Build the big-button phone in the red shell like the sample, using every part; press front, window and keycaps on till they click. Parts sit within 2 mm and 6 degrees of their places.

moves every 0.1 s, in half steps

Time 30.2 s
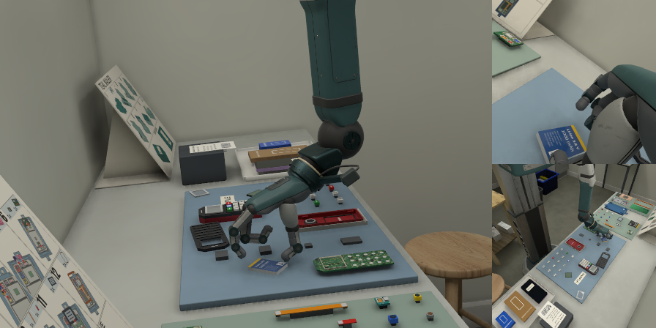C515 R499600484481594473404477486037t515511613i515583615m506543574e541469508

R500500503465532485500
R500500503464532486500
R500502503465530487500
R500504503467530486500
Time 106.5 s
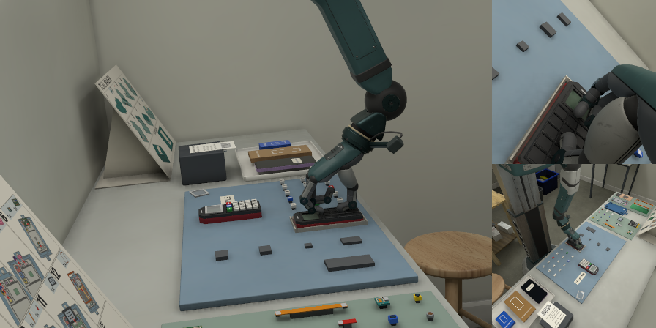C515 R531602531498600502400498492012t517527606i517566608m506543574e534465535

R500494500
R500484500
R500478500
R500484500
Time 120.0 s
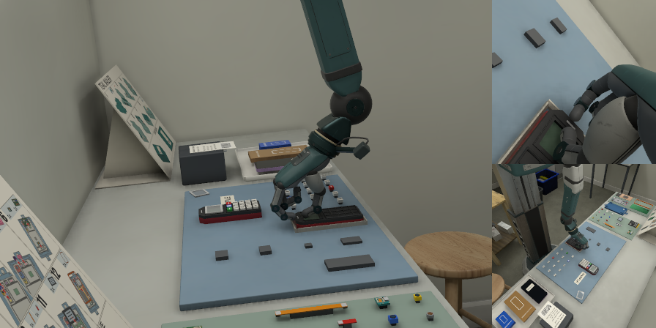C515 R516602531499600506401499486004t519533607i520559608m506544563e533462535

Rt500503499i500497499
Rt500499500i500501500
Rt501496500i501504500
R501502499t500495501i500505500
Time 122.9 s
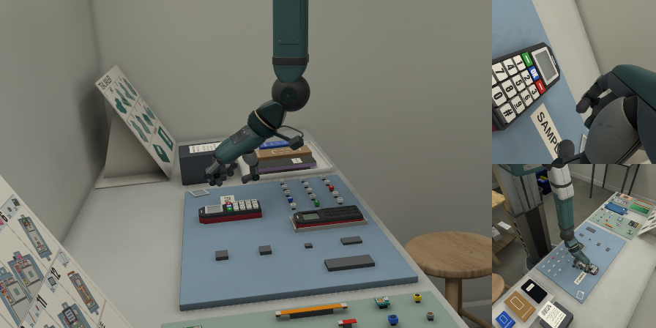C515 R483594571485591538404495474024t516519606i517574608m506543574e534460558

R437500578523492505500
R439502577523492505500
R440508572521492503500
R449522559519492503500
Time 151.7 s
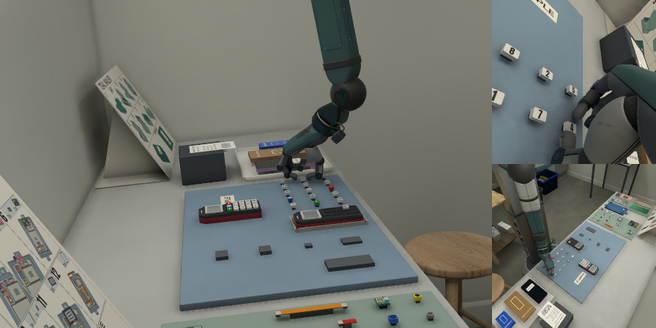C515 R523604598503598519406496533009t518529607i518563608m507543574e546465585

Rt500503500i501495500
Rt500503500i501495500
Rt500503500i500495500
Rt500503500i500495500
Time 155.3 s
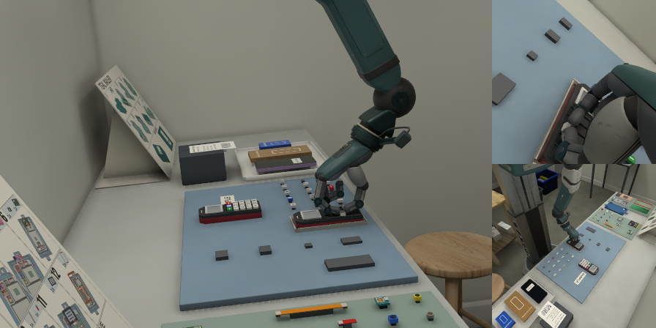C515 R535600527500600494400500497001t518534607i519554608m507544563e534465531

hold
Rt500503498i500497498
Rt500500499i500499500
Rt500498500i500502500
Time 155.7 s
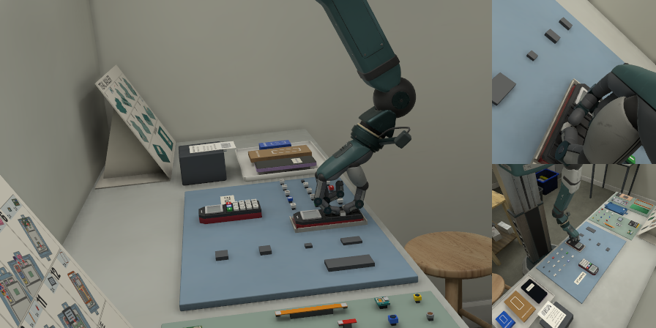C515 R535600527500600494400500497001t518534607i519554608m507544563e534465531

Rt500495501i499505500
Rt500491501i499512499m500499503
Rt500496500m500499506
Rt500499499m500498507
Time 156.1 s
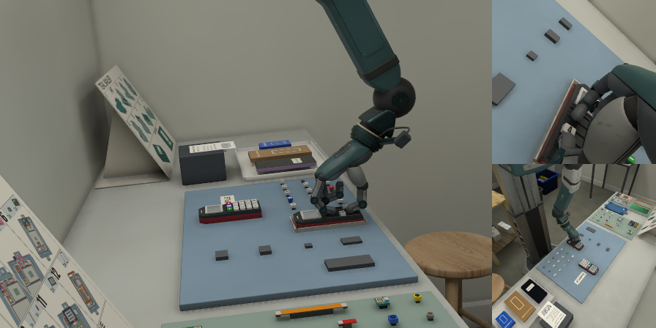C515 R535600527500600494400500497012t518526608i518564608m507543566e534465532

Ri500502500m499500506
Rm499501505
R500498500m500501504
R500496500
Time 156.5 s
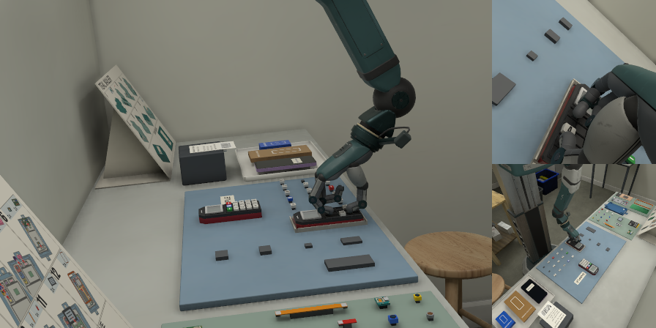C515 R535600527500600494400500497012t518528607i518566608m506544573e534465531

R500494500
R499492499m500500501
R496490499500498503500
R493492499503494506500
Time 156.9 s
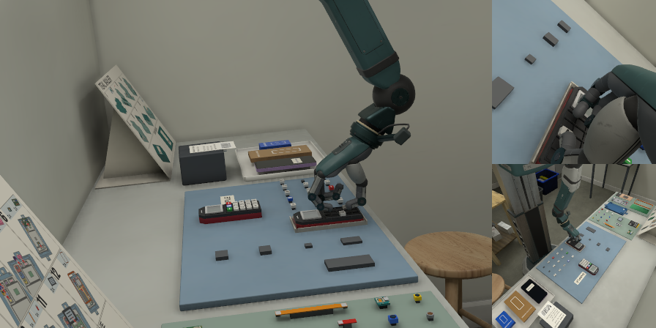C515 R535599527500600494400499497012t518528607i518566608m507543574e533464531

R487498496505490510500
R486500495505490513500
R487502496506492511500
R491510498503494508500
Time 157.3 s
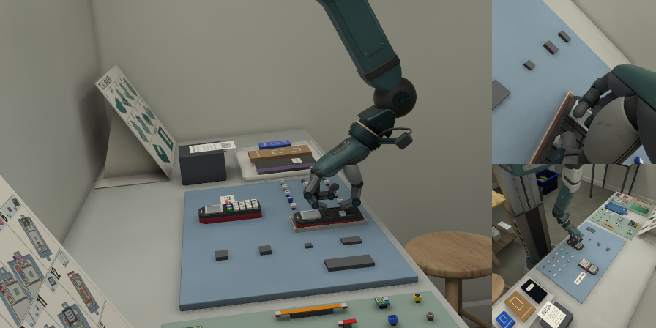C515 R532598526492600498401491490012t518528607i518566608m506543574e534465530

R496520499
R499526499
R500530500t500500501
R497530500
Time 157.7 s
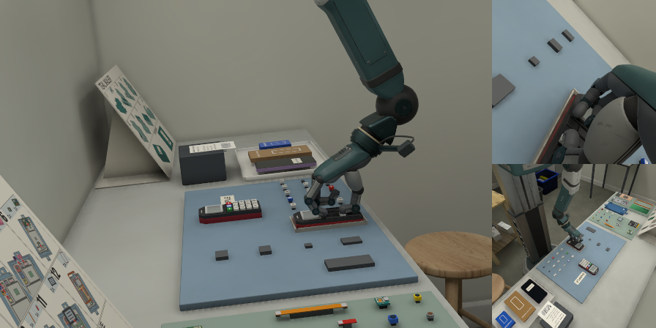C515 R532601526490600499401490489010t517530603i518566608m506543574e535469530

R493526499t500497505
Rt500496507
Rt500495508
Rt500496507i500499500
R490516499
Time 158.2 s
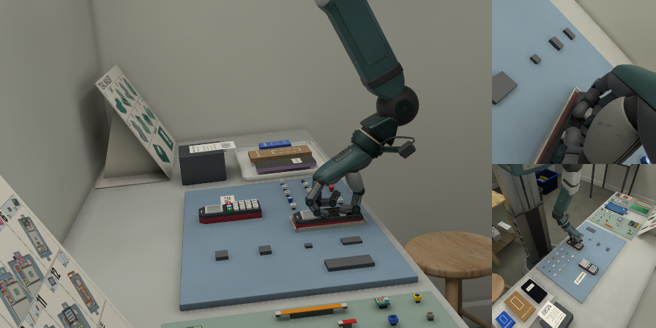C515 R532602526491600499401491489008t517531601i518566607m506543574e535469530

R490502499t500496506i499500500
R490486502t500496505i500502500
R493468507500502503500
R493462529501508501500t500498501i500501500
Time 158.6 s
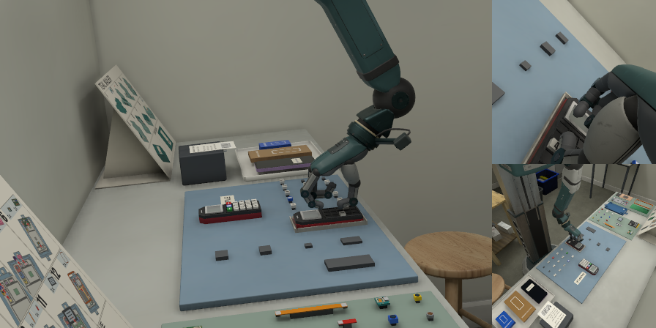C515 R531596528490600499401490490013t518527606i518567607m506543574e534465531

R484474559504514498500
R474490585506520500500
R469498599507524498500
R468500606506524497500
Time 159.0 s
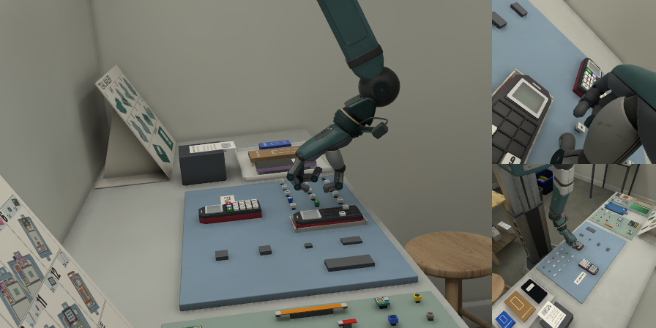C515 R525594546492600505400492505014t518526607i517567607m506543574e533460546

R468498609507524498500
R468498609507522498500
R468500609507520495500
R470500610507518495500
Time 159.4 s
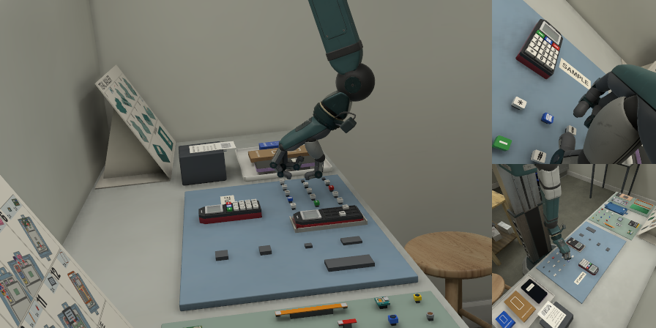C515 R518594570496599510402494521014t518526607i517567607m506543574e536457565

R470498610507516495500
R472504605507514495500
R473512598504512496500
R480522576503510497500
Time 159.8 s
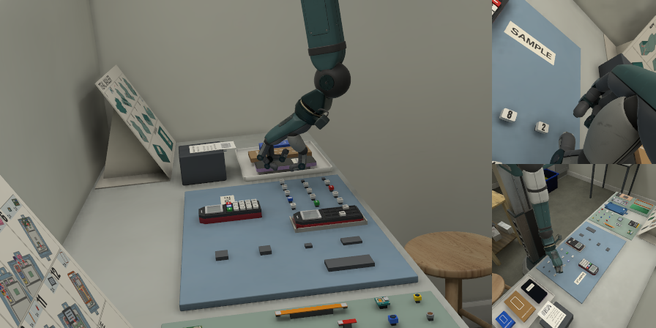C515 R512596592500599514405496531014t518526607i517567607m506543574e541456578

R487534550
R494538527503502500500
R499534510
R500522503
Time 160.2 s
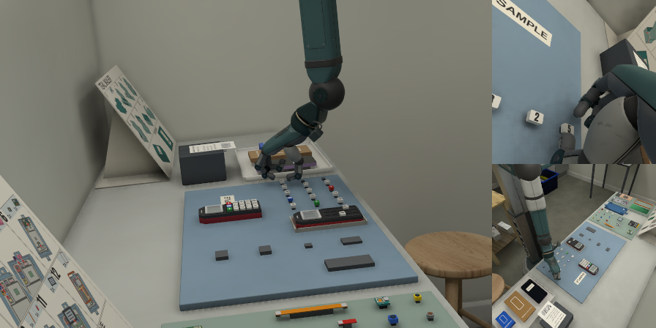C515 R511604597501599515405496532014t518526607i517567607m506543574e544464581

R501510501
hold
hold
Rt500505499i500495500
hold
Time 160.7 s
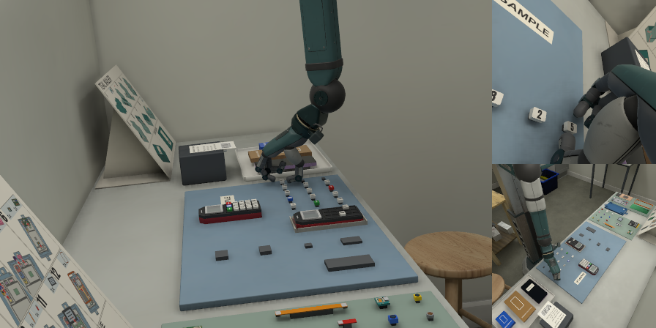C515 R511604597501599515405496532013t518527607i517566608m506543574e544465581

Rt500505500
Ri501495500
Ri501495500
Rt500502500
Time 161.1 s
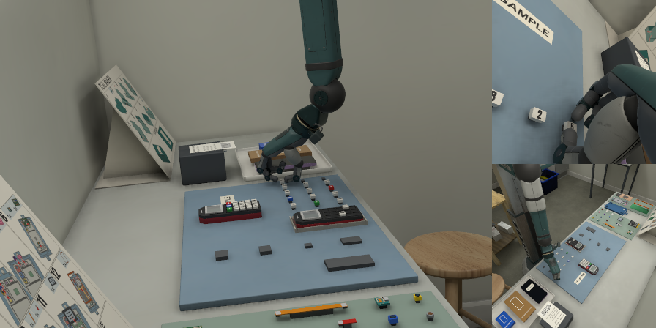C515 R511604597501599515405496532005t518532607i518561608m506543574e544465581

Rt500503500i500495500
Rt500503500i500495500
Rt500503500i500495500
Rt500499499i500499499
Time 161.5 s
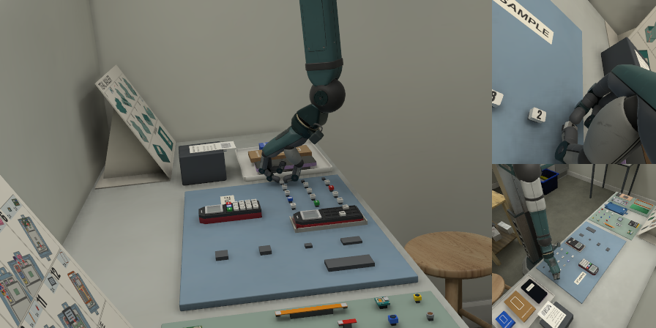C515 R511604597501599515405496532000t518534607i519556608m506543574e544465581

Rt500501498i500498498m500500499
Rt500504497i501496497m500500497
R500498500
R500488500t501505498i501495498m500500497
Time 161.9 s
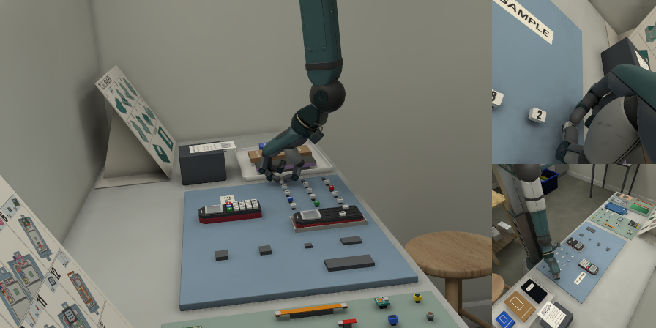C515 R511604597501599515405496532000t518534606i519555608m507544572e544465581

R501476496t501505498i501494497m500500497
R506464481497498500500m500500497
R517458461t500506498i501494497m500500497
R524468438494494500500
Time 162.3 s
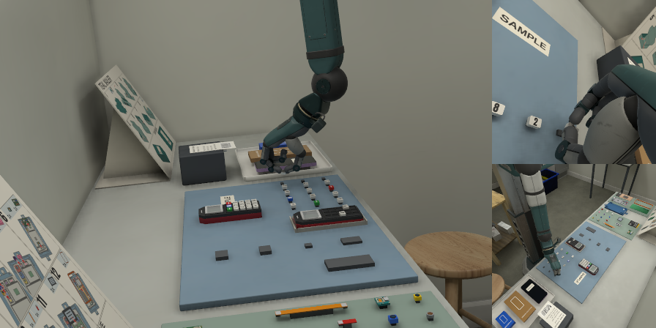C515 R513597592500599514405496531000t518534607i519555608m507544569e542457580

R530484419494492500500t500506497m500500497
R534496409493490502500
R535500405492490500500
R535502405492488500500m500500497
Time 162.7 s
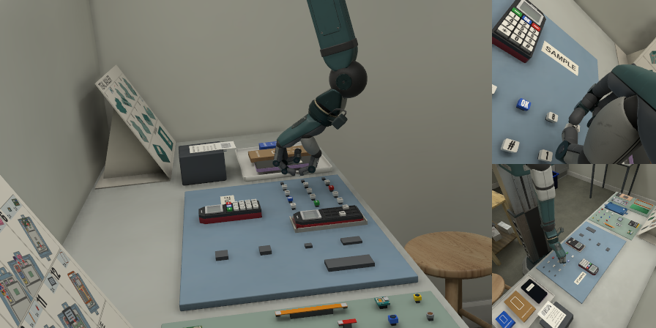C515 R520595574499600509403497525000t518534607i519555608m507544566e538455570

R535502405492486500500
R534502404493484499500
R534500404493484499500m500501499
R535500402493482499500
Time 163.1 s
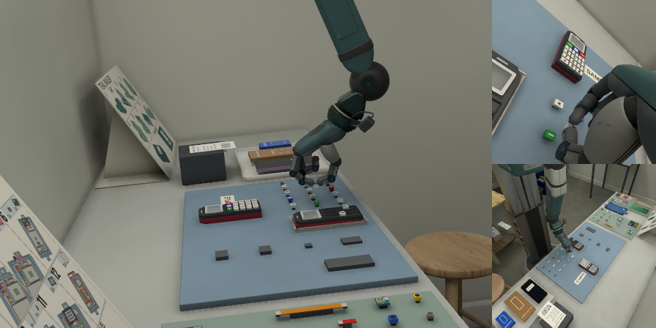C515 R528595553498600503401498514000t518534607i519555608m507544563e534458555

R535502405493480499500
R531506412493482499500
R525510425493484499500
R516518453496490499500
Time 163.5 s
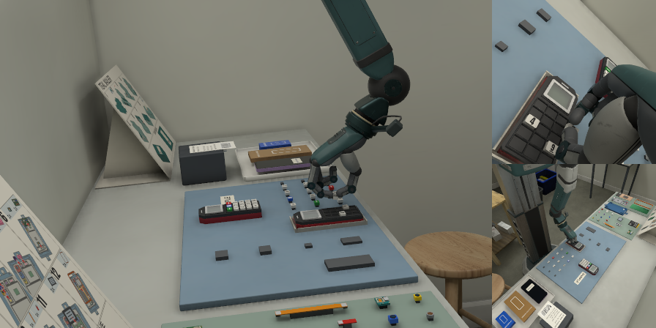C515 R534596534499600498400499500001t518534607i519555608m507545563e533461538

R507522477499494499500
R502514491
R501504496
hold
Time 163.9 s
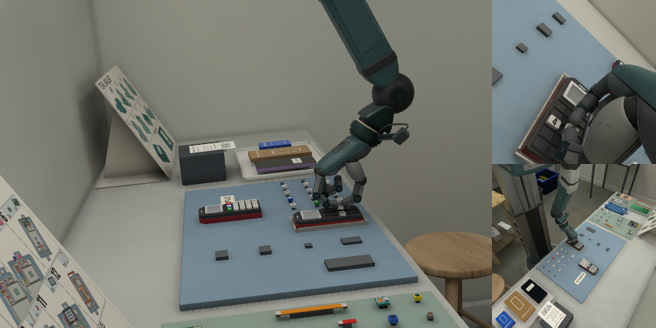C515 R535599531500600498400500497001t518534607i519555608m507545563e533464535

hold
R500506497
R500510497497500500500
R500508497
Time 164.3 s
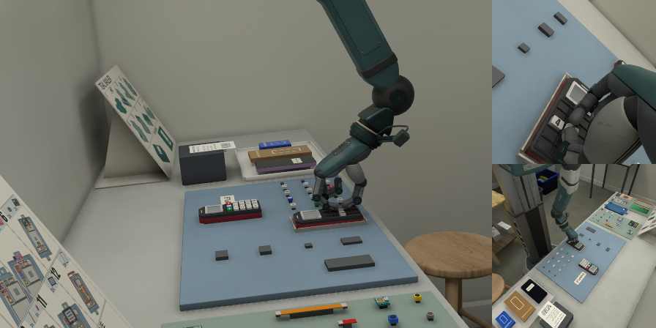C515 R535600531500600497400500497001t518534607i519555608m507545563e533465535

R501502499500500500500
R500500500
hold
Rt501505497i501496498
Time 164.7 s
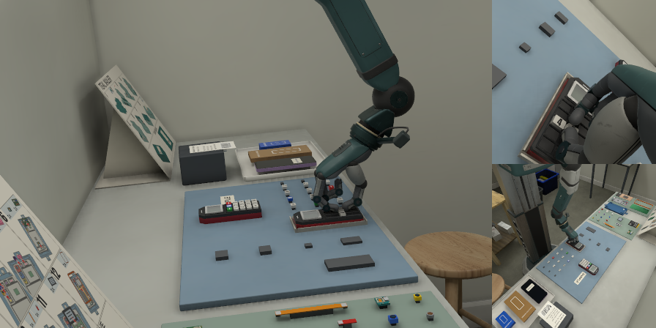C515 R535600531500600497400500497001t517534607i519554608m507545563e534465535

Rt500502499i500499499
Rt500499500i500501500
Rt500496501i499503500
Rt500494501i499506500
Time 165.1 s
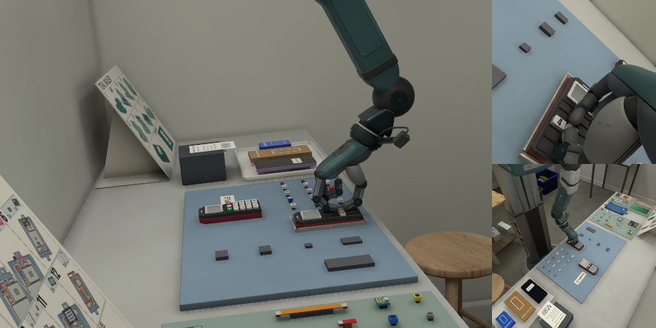C515 R535600530500600497400499497002t517533607i519555608m507545563e534465535

R500498500t500494500i499510500m500499505
Rt500497499m500498507
Rm500499509
hold
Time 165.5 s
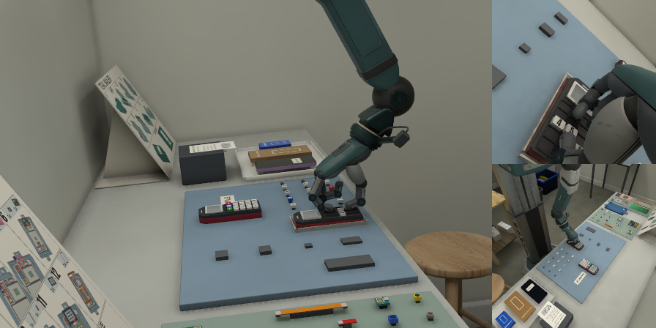C515 R535600530500600497400500497011t517528607i518565608m507543570e533465535

Rt500501500m500501504
R500498500
R500496500
R500494500m499500501
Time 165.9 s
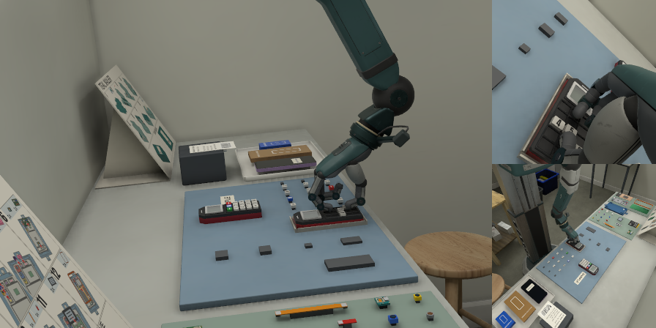C515 R535600530500600497400500497011t517528607i518565608m507544573e533465535

R497492500500500503500
R494490500502498504500
R486494501503496508500
R482498499502496513500
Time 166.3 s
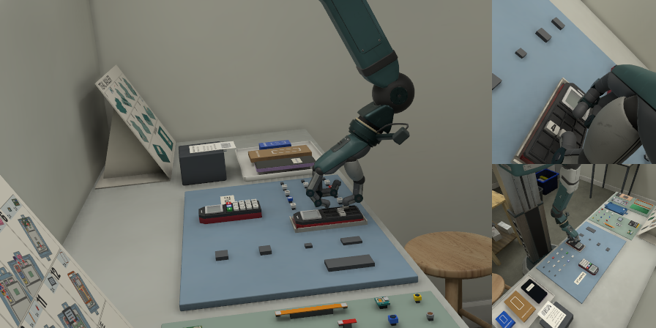C515 R534598531497600498400497496011t517528607i518565608m506544574e533464535

R484504499503496511500
R489508501502496507500
R494518500502498504500
R500524500
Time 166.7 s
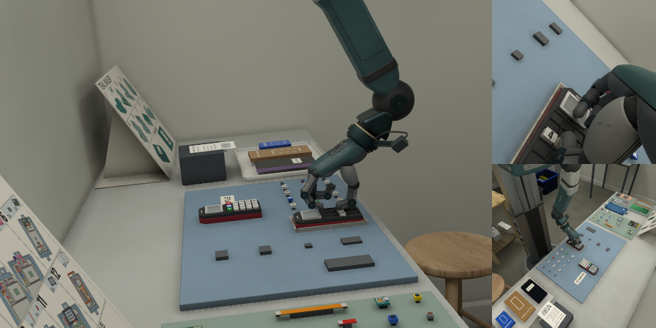C515 R531600531490600500401490493010t517529606i518565608m506544574e534467535

R500526500
R499532499t501498503
R497528500t501497505
R494526500t502495507
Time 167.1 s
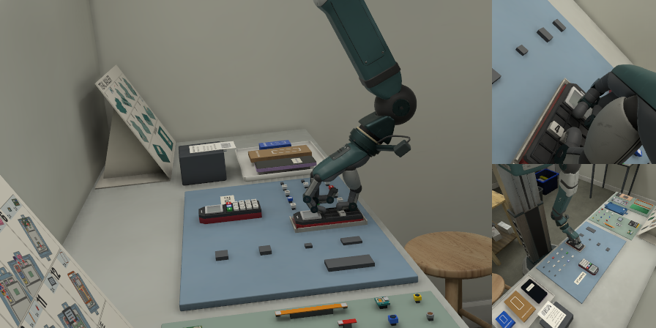C515 R532602531491600500401491493007t517532601i518565608m506544574e534469535

Rt501494508
Rt501493509
R493522499t501491508i499502500
R493512499t501489509
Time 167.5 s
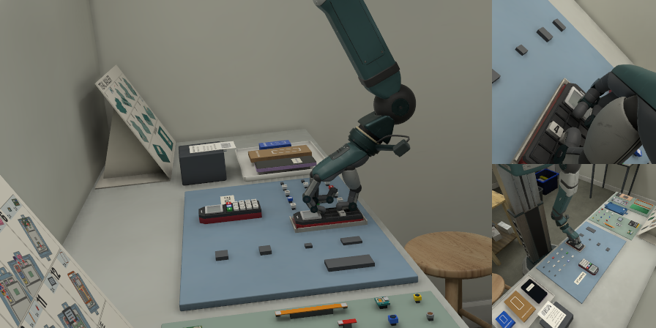C515 R531601531491600500401491493008t517531602i518566608m506544574e534469535

R494498500t502489509
R499480504500502503500t502490508
R505466513500504503500t501491507
R506468541503510503500t500499501
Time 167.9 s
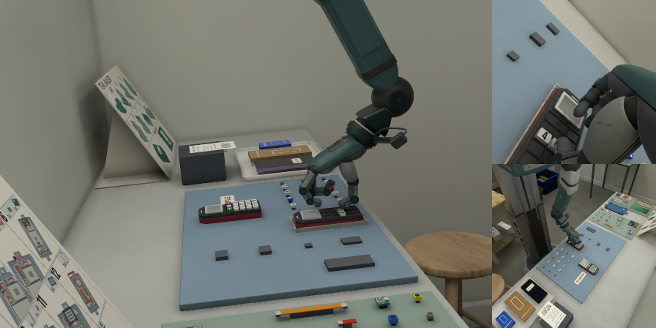C515 R531598531491600500401491494019t518522610i517567608m506544574e533464536

R506482568506516500500t499505497
R507494590508520497500t499506495
R506498603510522495500t499505496
R508500607510524495500
